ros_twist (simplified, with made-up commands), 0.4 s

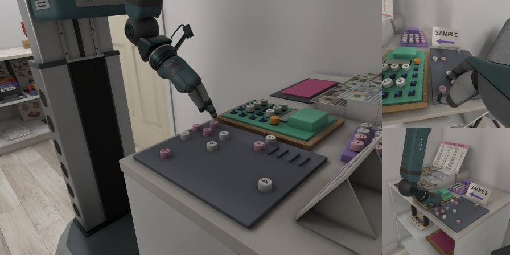R 462 64 826, 25 44 -87, 87 -49 0, 14, tips 15 26 124, 16 67 126, 6 44 74. Camera 880 -347 1041, -70 59 -40, 67 74 -7

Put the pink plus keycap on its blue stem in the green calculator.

twist: {linear: {x: 0.030, y: -0.012, z: -0.038}, angular: {x: 0.00, y: 0.00, z: -0.03}}
gripper: {position: 0.014}
thumb: {thumb_x: 0.000, thumb_y: 0.000, thumb_z: 0.000}
index: {index_x: 0.000, index_y: 0.000, index_z: 0.000}
middle: {middle_x: 0.000, middle_y: 0.000, middle_z: 0.000}
